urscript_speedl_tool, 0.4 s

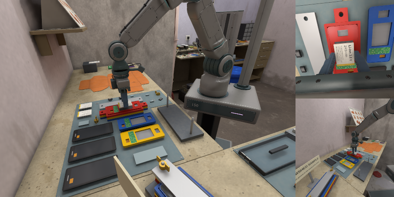R -117 315 564, 0 100 0, 31 0 -95, 45. Base. Camera 371, -2 47 88, 100 4 0

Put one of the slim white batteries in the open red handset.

speedl(in_tool([0.002, 0.002, 0.005, 0.00, 0.00, 0.00]), a=5)
rq_move(163)
set_base([0.000, 0.000, 0.000])
